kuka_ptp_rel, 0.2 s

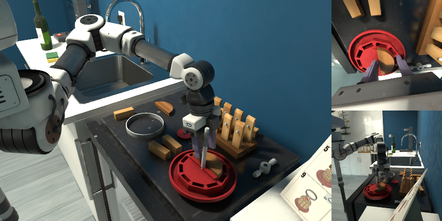R joints -43 107 91 123 74 68 10, 623 -179 86, 1 -20 -98, 100 4 0, 53. Torso joints 654. Base. Camera 175 -510 568, 56 63 -54, 75 -67 0

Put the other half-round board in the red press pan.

PTP_REL {A1 -2.09, A2 -0.48, A3 -2.10, A4 -1.41, A5 -2.27, A6 2.65, A7 7.55}
GRIP(93.2)
